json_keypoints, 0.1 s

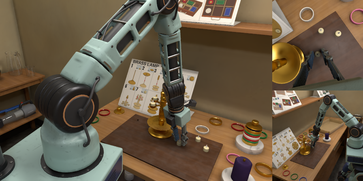R 501 -209 40, 25 -15 -96, -50 -87 0, 32. Base. Camera -314 -284 624, 86 31 -41, 35 -94 2
{"arm": {"points": [470.3, -191.4, 154.4, 513.5, -186.5, 39.5, 487.5, -231.9, 39.7]}, "base": [0.0, 0.0, 0.000]}

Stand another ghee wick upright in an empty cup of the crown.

{"arm": {"points": [470.4, -191.2, 155.2, 508.3, -195.5, 40.3, 492.7, -222.8, 40.5]}, "base": [-0.1, -0.1, 0.000]}
